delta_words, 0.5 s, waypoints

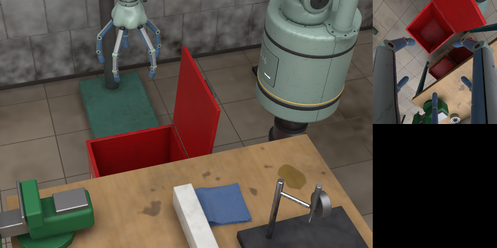R -121 988 1306, 0 100 0, 22 0 -97, 148, tips 0 -83 192, 75 -24 192, 46 64 192, -46 64 192, -75 -24 192. Camera 2092, 2 68 73, 100 -3 0

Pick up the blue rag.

R right 84 down 25 near 100 cw 6 close 36t500516500i480506500m487483500r513483500l521506500
